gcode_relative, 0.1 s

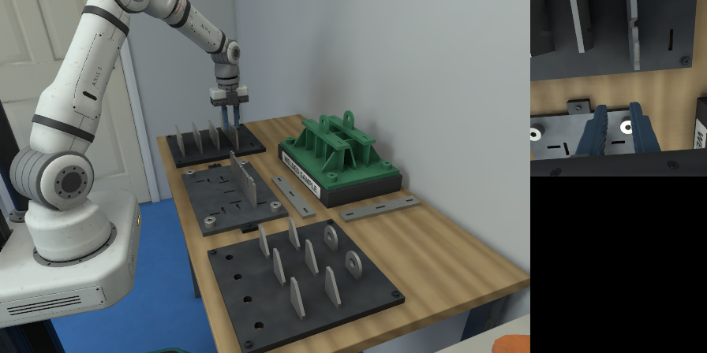R 459 407 110, 0 0 -100, 99 14 0, 23. Base. Camera 337 -709 527, 17 86 -48, 98 -22 -3

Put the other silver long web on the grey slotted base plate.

G91 G1 X0.7 Y22.4 Z-0.7
